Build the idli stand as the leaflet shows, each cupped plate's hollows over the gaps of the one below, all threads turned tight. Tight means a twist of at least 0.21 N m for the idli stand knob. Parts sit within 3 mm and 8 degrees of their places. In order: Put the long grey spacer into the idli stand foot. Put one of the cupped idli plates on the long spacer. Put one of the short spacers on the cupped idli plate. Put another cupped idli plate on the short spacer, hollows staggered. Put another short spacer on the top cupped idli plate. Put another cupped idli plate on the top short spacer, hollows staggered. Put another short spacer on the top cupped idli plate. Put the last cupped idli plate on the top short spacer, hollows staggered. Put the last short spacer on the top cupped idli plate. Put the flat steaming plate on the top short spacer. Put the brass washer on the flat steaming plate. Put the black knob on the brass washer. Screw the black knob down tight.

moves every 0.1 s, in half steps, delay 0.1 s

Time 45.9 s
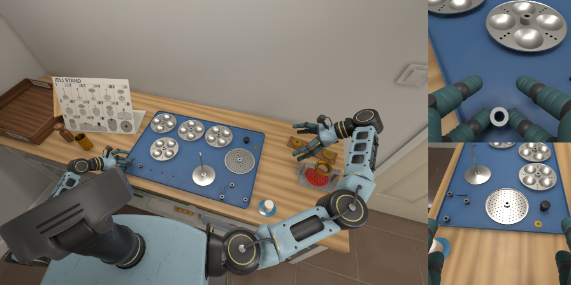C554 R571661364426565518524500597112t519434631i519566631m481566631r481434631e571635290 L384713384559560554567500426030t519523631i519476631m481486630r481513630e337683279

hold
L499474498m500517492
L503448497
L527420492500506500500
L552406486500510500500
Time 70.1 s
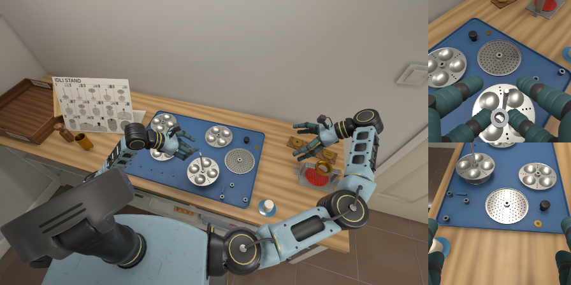C554 R571661364426565518524500597112t519434631i519566631m481566631r481434631e571635290 L471664363570566526534500406030t519523631i519477631m481487630r481514630e380679329

hold
L499500498499500498500
hold
hold
L510500503
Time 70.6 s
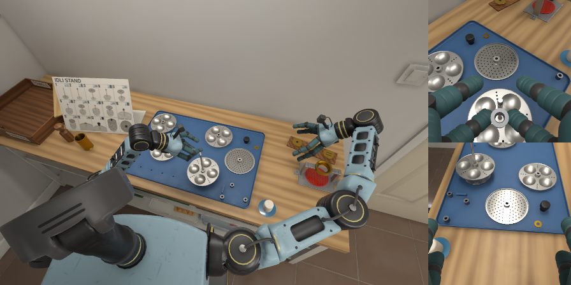C554 R571661364426565518524500597112t519434631i519566631m481566631r481434631e571635290 L472664363571566525534500406030t519523631i519477631m481487630r481514630e381680329

L522500506
L530500510
L532502509
L522510506
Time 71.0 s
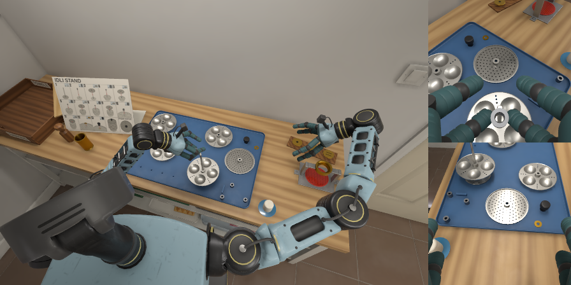C554 R571661364426565518524500597112t519434631i519566631m481566631r481434631e571635290 L476664364571566525534500406030t519523631i519477631m481487630r481514630e383679330

L510516503
L500522500
L497524499
L497536497
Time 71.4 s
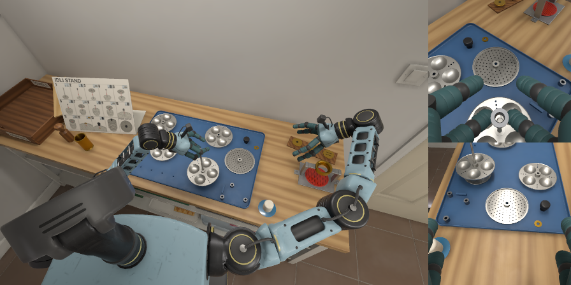C554 R571661364426565518524500597112t519434631i519566631m481566631r481434631e571635290 L479667365571566525534500406030t519523631i519477631m481487630r481514630e385679329

L499550496
L499574496
L497594499
L497606499
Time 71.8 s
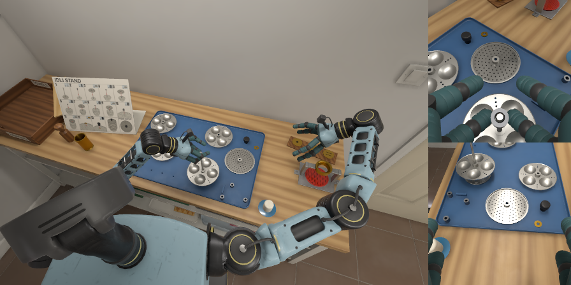C554 R571661364426565518524500597112t519434631i519566631m481566631r481434631e571635290 L479676365571566525534500406030t519523631i519477631m481487629r481514630e381685324

L497610497
L497598497
L499584496
L499562496
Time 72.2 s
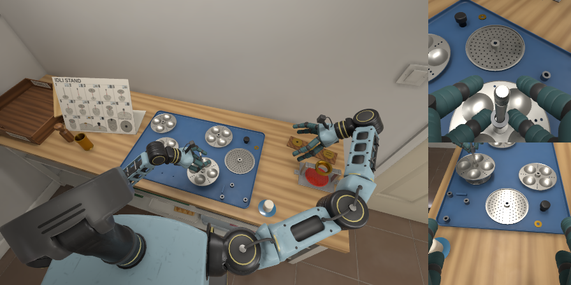C554 R571661364426565518524500597112t519434631i519566631m481566631r481434631e571635290 L479694365571566525534500406030t519523631i519477631m481487629r481514630e378691317

L499546496
L497526499
hold
L497502499
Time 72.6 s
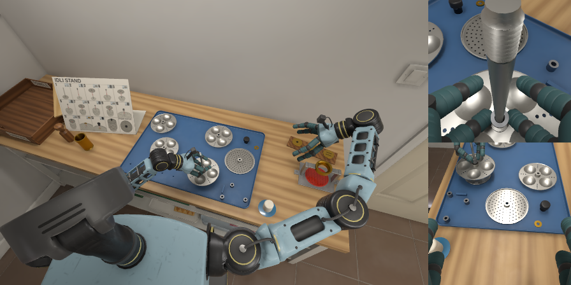C554 R571661364426565518524500597112t519434631i519566631m481566631r481434631e571635290 L479701365571566525534500406030t519523631i519477631m481487629r481514630e377692315

hold
hold
Lm500497499r500503499
Lm500491499r500509499
Lm500492498r500508498
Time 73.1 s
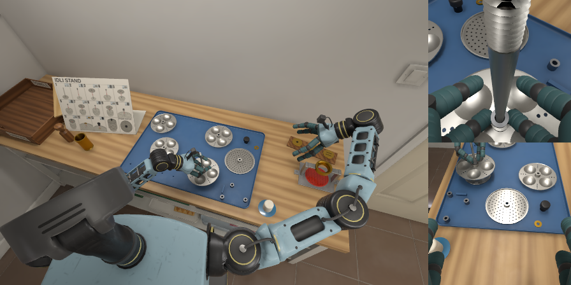C554 R571661364426565518524500597112t519434631i519566631m481566631r481434631e571635290 L479702365571566525534500406030t519523631i519477631m481485629r481516629e377693315

Lm500490499r500510499
Lm500494501r500506501
Lm500497502r500502502
Lm500500502r500500502
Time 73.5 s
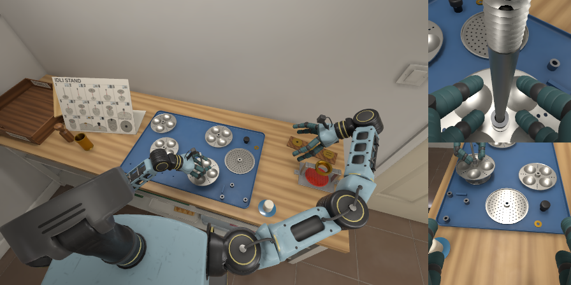C554 R571661364426565518524500597112t519434631i519566631m481566631r481434631e571635290 L479702365571566525534500406030t519523631i519477631m481476628r481525628e377692315

Lm500501502r500499502
Lr500499501
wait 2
L477486490t500502500i500498500m500499500r500501500
L453472484
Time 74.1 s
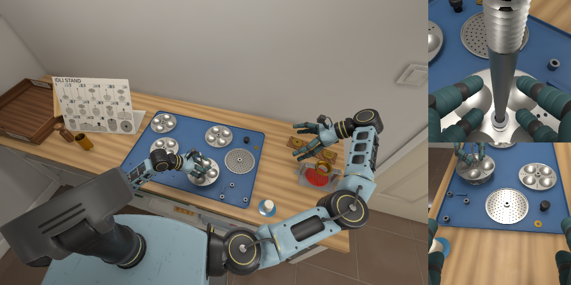C554 R571661364426565518524500597112t519434631i519566631m481566631r481434631e571635290 L478701364571566525534500406030t519524631i519477631m481476631r481524631e377692315

L420458488500498500500
L395454500500496500500
L384464533501490497500
L383478563501486497500
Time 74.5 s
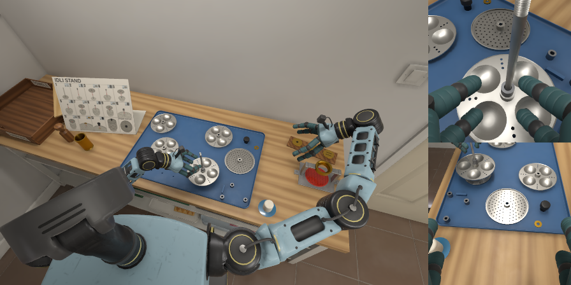C554 R571661364426565518524500597112t519434631i519566631m481566631r481434631e571635290 L465695364571565527535500406033t519525631i519475631m481475631r481525631e369691313

L389496589502484495500
L394510602502482495500
L397520605503482497500
L398528607503480497500
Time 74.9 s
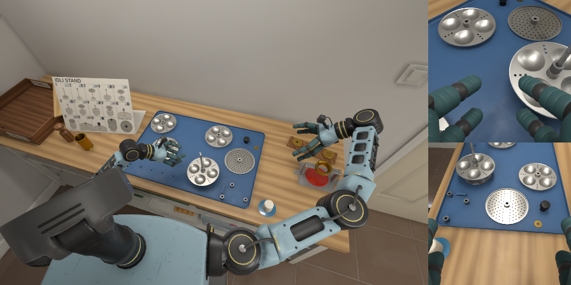C554 R571661364426565518524500597112t519434631i519566631m481566631r481434631e571635290 L446695381570563534545499410033t519525631i519475631m481475631r481525631e357688311

L399534604503480497500
L404538600503480497500
L415536585503484497500
L432530567504486499500
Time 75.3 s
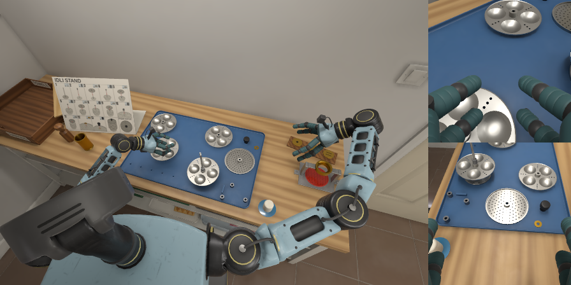C554 R571661364426565518524500597112t519434631i519566631m481566631r481434631e571635290 L432700397568561541553499415033t519525631i519475631m481475631r481525631e356686311

L456520541
hold
hold
hold
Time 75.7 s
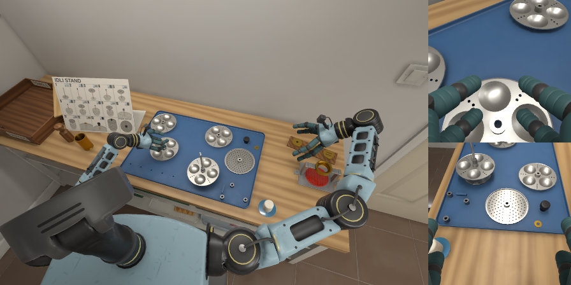C554 R571661364426565518524500597112t519434631i519566631m481566631r481434631e571635290 L425704404566560545556500417033t519525631i519475631m481475631r481525631e356686312

hold
L499514498
L499530498
L499540498
L497542499
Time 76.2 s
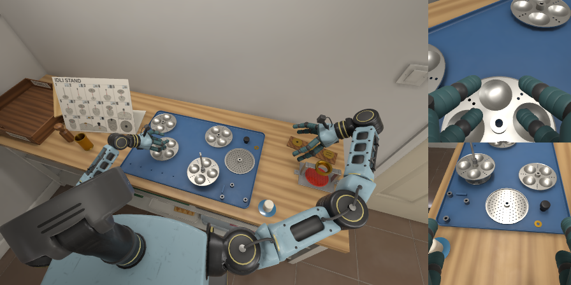C554 R571661364426565518524500597112t519434631i519566631m481566631r481434631e571635290 L425706404566560545557500418033t519525631i519475631m481475631r481525631e356687311

L497538499
L499532498
L499522496
hold
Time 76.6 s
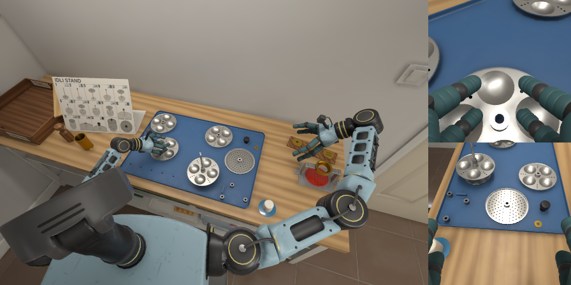C554 R571661364426565518524500597112t519434631i519566631m481566631r481434631e571635290 L425712404566560545557500418033t519525631i519475631m481475631r481525631e357688310

hold
hold
hold
Lm500508502r500492502
Lm500516496r500484496
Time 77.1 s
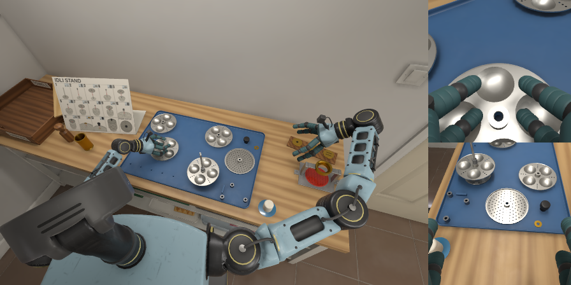C554 R571661364426565518524500597112t519434631i519566631m481566631r481434631e571635290 L425714404566561545557500418033t519525631i519475631m481476631r481524631e357688310

Lm500516496r500484496
Lm500518494r500482494
Lm500517493r500483493
Lm500517493r500483493
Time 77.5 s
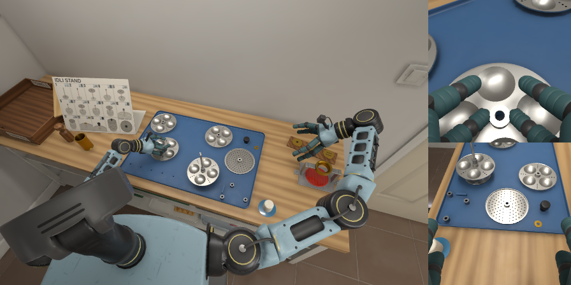C554 R571661364426565518524500597112t519434631i519566631m481566631r481434631e571635290 L425714404566561545557500418033t519525631i519475631m481484630r481516630e357688310

hold
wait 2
L497472499
L499442498
L501404497e485472521
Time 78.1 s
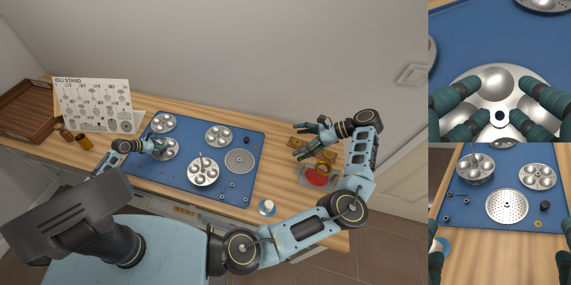C554 R571661364426565518524500597112t519434631i519566631m481566631r481434631e571635290 L425712404566560545557500418033t519525631i519475631m481484630r481516630e357687310

L505378491
L512360487499502498500
L522356480499504498500
L536358471499508498500
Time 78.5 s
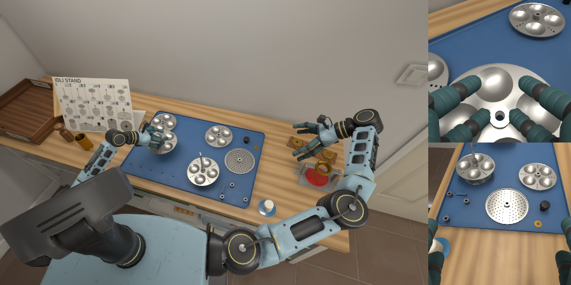C554 R571661364426565518524500597112t519434631i519566631m481566631r481434631e571635290 L426695403566560545557500418033t519525631i519475631m481484630r481516630e355683314

L549366459502510499500
L569386445502512499500
L587408432500512500500
L602434419500514500500
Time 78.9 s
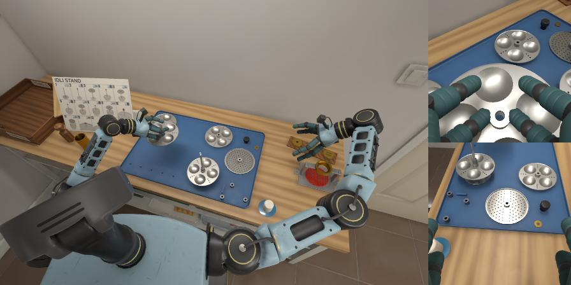C554 R571661364426565518524500597112t519434631i519566631m481566631r481434631e571635290 L434673398568560542553500415033t519525631i519475631m481484630r481516630e356677321

L610454414500514500500
L615472410500514500500
L617484409499514498500
L617492409501514497500
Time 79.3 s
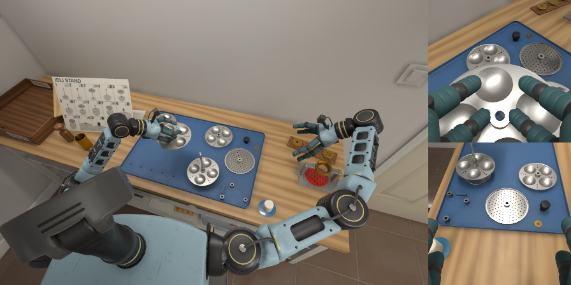C554 R571661364426565518524500597112t519434631i519566631m481566631r481434631e571635290 L454664382571561536546500411033t519525631i519475631m481484630r481516630e367676327

L612496413501512497500
L597500423499512498500
L577500438
L547500460500506500500
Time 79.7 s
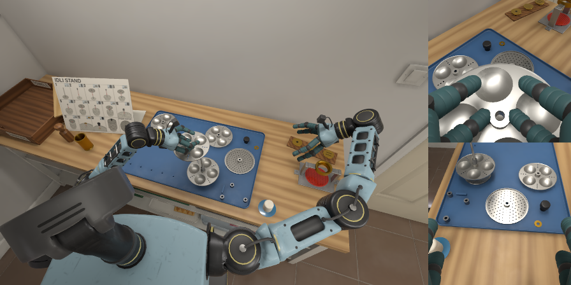C554 R571661364426565518524500597112t519434631i519566631m481566631r481434631e571635290 L471663369573560532540500408033t519525631i519475631m481484630r481516630e375678329

L522500479
hold
hold
hold
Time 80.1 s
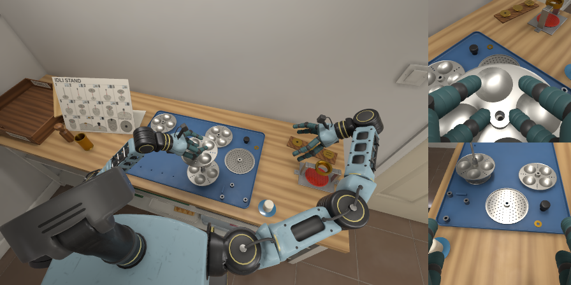C554 R571661364426565518524500597112t519434631i519566631m481566631r481434631e571635290 L477664364574560530538500407033t519525631i519475631m481484630r481516630e379678330

hold
L502504499
L504512499
L504518499500502500500
L499522498
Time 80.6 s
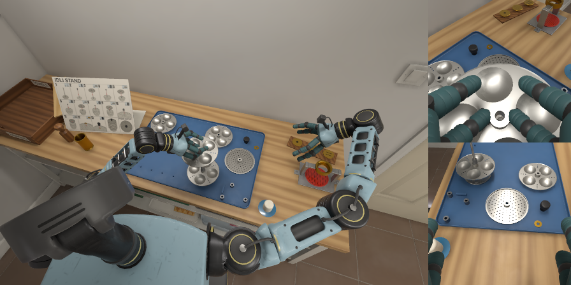C554 R571661364426565518524500597112t519434631i519566631m481566631r481434631e571635290 L478665365574560530538500407033t519525631i519475631m481484630r481516630e379679329

L497526499
L497534499500502500500
L497554499500504500500e482520481
L497576499500506500500e476526473
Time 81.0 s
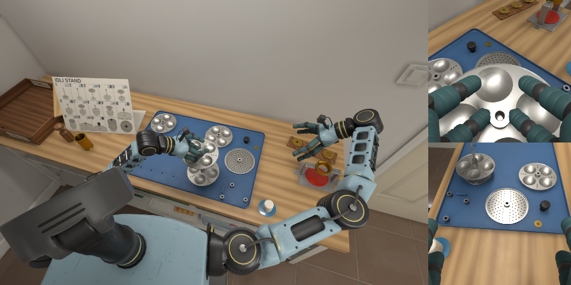C554 R571661364426565518524500597112t519434631i519566631m481566631r481434631e571635290 L478670365574560529537500407033t519525631i519475631m481484630r481516630e377681327

L499596496500506500500e475532463
L497604499500506500500e476534460
L499598498500506500500
L499582498
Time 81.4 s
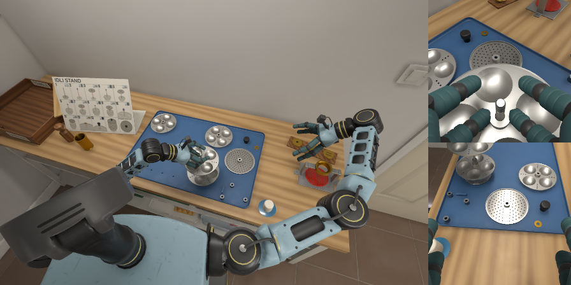C554 R571661364426565518524500597112t519434631i519566631m481566631r481434631e571635290 L478683365575560527534500406033t519525631i519475631m481484630r481516630e374685322

L499562496
L497544497
L497526497
hold
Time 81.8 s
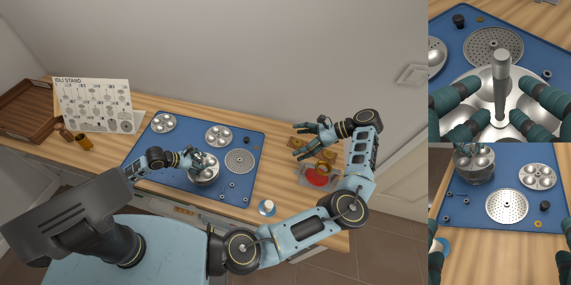C554 R571661364426565518524500597112t519434631i519566631m481566631r481434631e571635290 L478696365576560525532500405033t519525631i519475631m481484630r481516630e372689318

hold
hold
hold
Lm500489500r500511500
Lm500491499r500510499
